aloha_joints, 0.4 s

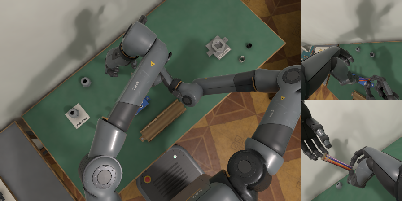R joints 54 88 -96 116 -63 -43 -138, 559 -186 175, 56 78 -27, 83 -55 13, 6, tips 17 30 107, 25 59 109, 6 45 64, -13 42 57. L joints 112 2 -88 49 96 -101 113, 587 -148 277, -23 -9 -97, -63 -75 21, 47, tips 17 -15 124, 26 -78 124, 6 -78 125, -15 -79 121. Torso joints 627. Camera 317 -59 1057, 14 -11 -98, -62 -78 -1
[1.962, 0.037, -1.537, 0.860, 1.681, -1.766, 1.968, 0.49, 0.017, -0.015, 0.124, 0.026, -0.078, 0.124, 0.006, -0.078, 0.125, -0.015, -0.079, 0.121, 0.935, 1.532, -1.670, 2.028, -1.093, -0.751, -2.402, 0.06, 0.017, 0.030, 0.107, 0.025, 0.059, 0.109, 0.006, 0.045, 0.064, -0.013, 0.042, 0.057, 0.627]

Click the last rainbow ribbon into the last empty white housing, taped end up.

[1.932, -0.001, -1.554, 0.880, 1.657, -1.751, 2.076, 0.49, 0.017, -0.015, 0.124, 0.026, -0.079, 0.124, 0.006, -0.078, 0.125, -0.015, -0.079, 0.121, 0.920, 1.432, -1.649, 1.992, -1.033, -0.867, -2.444, 0.00, 0.018, 0.034, 0.106, 0.025, 0.054, 0.106, 0.006, 0.045, 0.064, -0.013, 0.041, 0.057, 0.627]
